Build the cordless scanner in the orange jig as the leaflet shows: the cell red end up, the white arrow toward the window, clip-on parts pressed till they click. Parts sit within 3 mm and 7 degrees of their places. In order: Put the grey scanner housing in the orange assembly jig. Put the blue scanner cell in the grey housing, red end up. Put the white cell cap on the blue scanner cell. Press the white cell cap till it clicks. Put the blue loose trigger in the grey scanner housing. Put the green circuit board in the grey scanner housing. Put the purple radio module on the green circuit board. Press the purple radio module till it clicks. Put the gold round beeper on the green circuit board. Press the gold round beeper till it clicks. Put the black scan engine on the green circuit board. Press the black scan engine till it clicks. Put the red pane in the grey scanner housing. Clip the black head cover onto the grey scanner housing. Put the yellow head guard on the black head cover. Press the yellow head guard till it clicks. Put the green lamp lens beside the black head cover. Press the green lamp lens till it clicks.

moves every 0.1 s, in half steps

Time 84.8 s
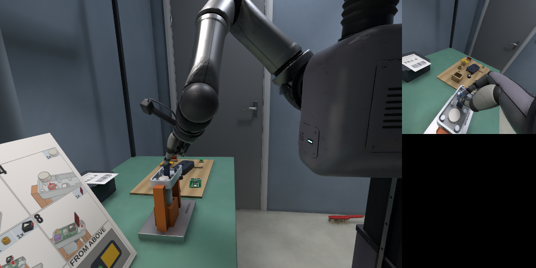C512 R478539366450586508514499599000t512531604i513546606m505537556r492535549e518447382

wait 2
R502500499502502499500
R502500499502506496500
R501500497504508495500
R500500496504510495500
R501500497505508497500
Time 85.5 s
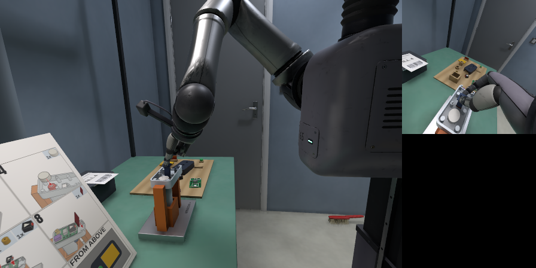C512 R478539366452587512519497598000t512531604i513546606m505537556r492535549e518448381

hold
R502504499
R502508499
R502512499
R501512497
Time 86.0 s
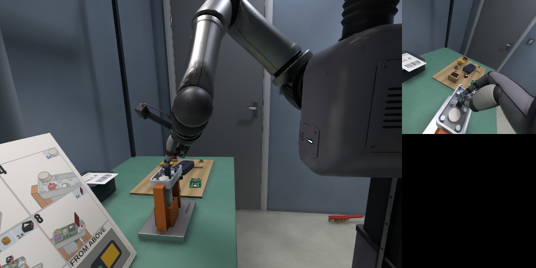C512 R478540366453587514520495598000t513530604i514546606m505537556r492535549e516449380

R500516500t500507499i501493498r500500501
R500500500t501509498i502492497m500500499
Ri501492497r500501499
Rt500509497m500500498
hold
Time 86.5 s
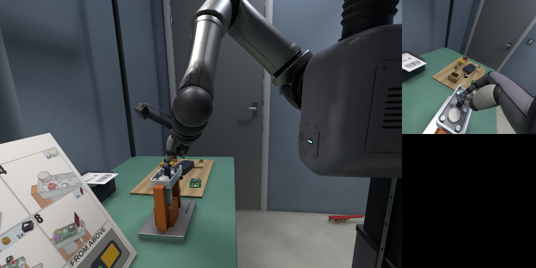C512 R478540366453587514520496598000t513531605i514546606m505538554r492536548e517449380

hold
hold
R499496498t500510497i501490497r500500499
R499492498t500511496i502489496m500500499
Rt500512496i502488495
Rt501508498i502491497
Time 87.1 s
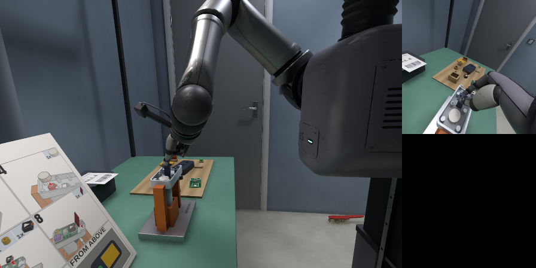C512 R478539366453587514520496598000t513531604i514546606m505538553r492536547e517449380

Rt500505499i501494498m500500501
Rm500500502r500500501
Rr500499502
Rm500500502
hold
hold
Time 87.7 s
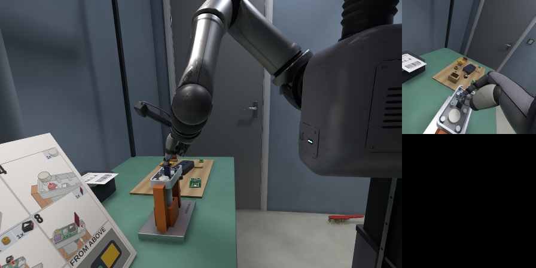C512 R478539366453587514520496598000t513531605i514546606m505537556r492535549e517449380

hold
R502500499498500501500
R504500500498500504500
R504502500496498505500
R503506501
R502510499
R499514498
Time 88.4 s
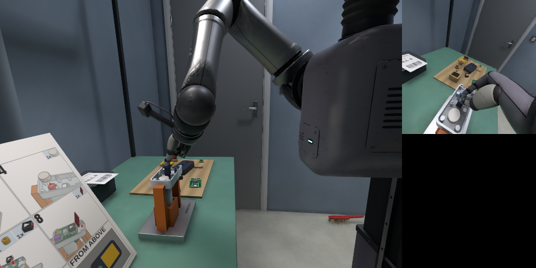C512 R478540366451586511519498598000t513531605i514546606m505537556r492535549e517449381

R501514497
R499514498
R502512499
R500512500
R502514499
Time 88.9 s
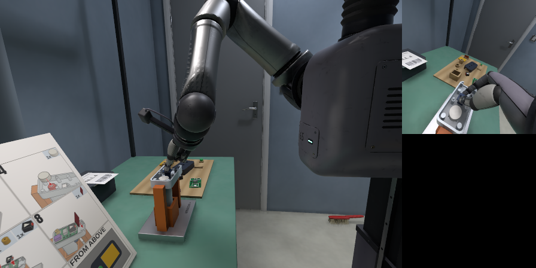C512 R478543366451586511519498598000t513531605i514546606m505537556r492535549e515450379

R502514499
R501514497
R499512498
R499510498
R502506499
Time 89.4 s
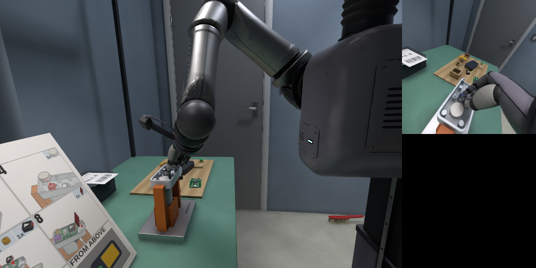C512 R478546366451586511519498598000t513531605i514546606m505537556r492535549e513452378

hold
hold
hold
R500498500t500504499i501496499r500500501
R501498502t500501500i500499500r500500501
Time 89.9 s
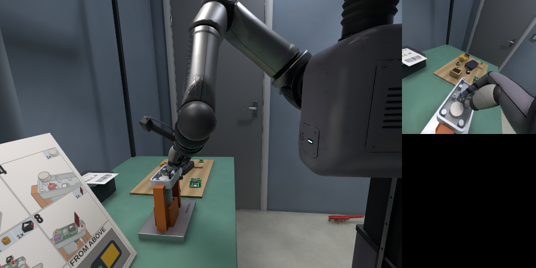C512 R478547366451586511519498598000t513531605i514546606m505537556r492535550e513452378

Rt500499500i500501500r500500499
Rt500498500i500502500r500500499
R500496500t500496500i500504500
R500490500t500497500
R502476499
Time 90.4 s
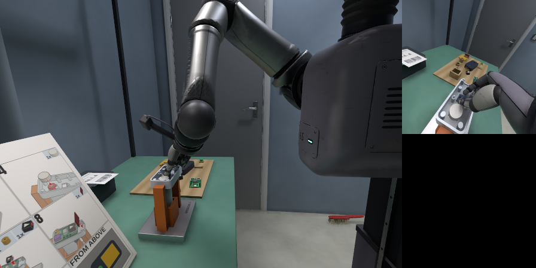C512 R478546366451586511519498598003t513527605i514550606m505538556r492535549e514452379

R502460499
R502436499t500501500m500500501r500500502
R502418499m500500502r500499504
R502422499m500501503r500499505
R501440497m500500502r500499504
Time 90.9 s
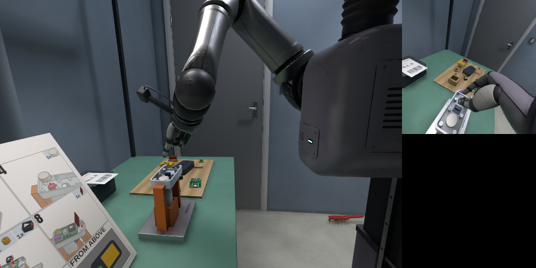C512 R478532367451586511519498598004t513528605i514551606m505538558r492534553e521445383

R501468497m500500502
Rm500500502
R499496498i500499499m500499503r500500501
hold
hold
Rm500500501 B500499500
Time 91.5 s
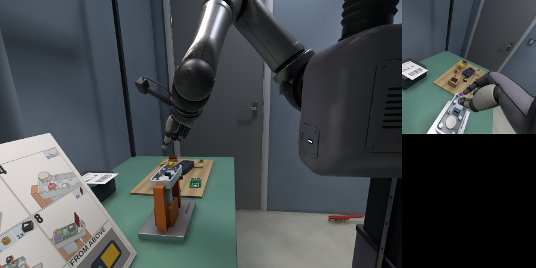C512 R478529366451586511519498598002t513528605i514549605m505537562r492534555e524444384

B499493500
B497481500
B494467499
B492454499
B491444498
